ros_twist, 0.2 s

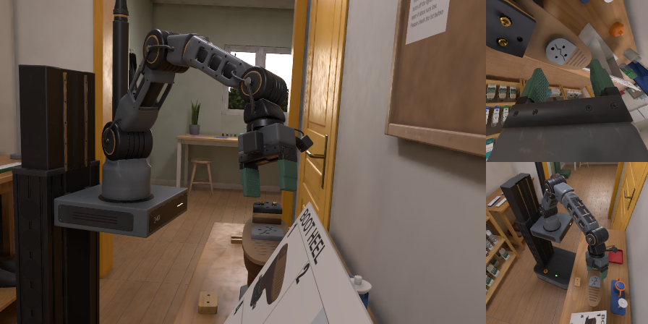R 536 -355 249, 18 -33 -93, 84 -44 32, 72. Base. Camera 637 -1035 390, -21 97 -14, 97 22 5

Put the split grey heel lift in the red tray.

twist: {linear: {x: 0.021, y: -0.087, z: -0.053}, angular: {x: -0.60, y: 0.72, z: 1.27}}
gripper: {position: 0.072}
cmd_vel: {linear: {x: 0.000, y: 0.000}, angular: {z: 0.00}}
